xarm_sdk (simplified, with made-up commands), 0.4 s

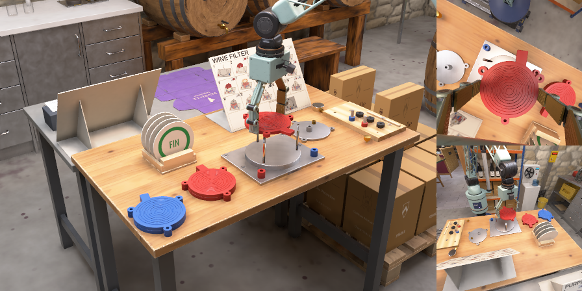R 743 349 135, 0 1 -100, -31 95 1, 155. Camera -432 1355 899, 72 -49 -48, -57 -82 -2
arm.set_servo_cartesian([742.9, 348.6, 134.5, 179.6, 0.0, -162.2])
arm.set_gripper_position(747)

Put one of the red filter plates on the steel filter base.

arm.set_servo_cartesian([744.5, 320.8, 134.1, 180.1, 0.3, -180.6])
arm.set_gripper_position(675)
